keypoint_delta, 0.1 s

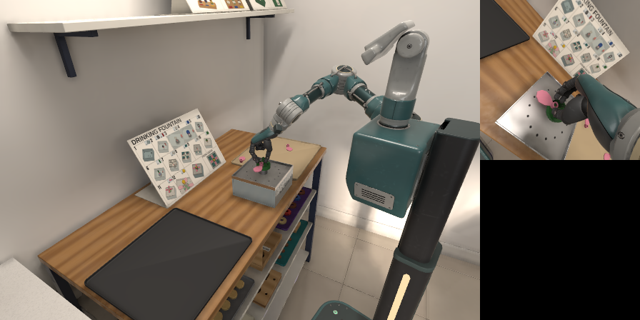R 67 525 955, 4 100 -1, -94 4 34, 17, tips 15 31 125, 23 63 125, 6 62 125, -10 40 65, -21 40 59. Base. Camera 1565, -2 48 88, 100 3 0

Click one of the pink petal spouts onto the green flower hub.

R500497501491499502508499496t500506500i500496500m500496500r500500501l500500501 B500500500
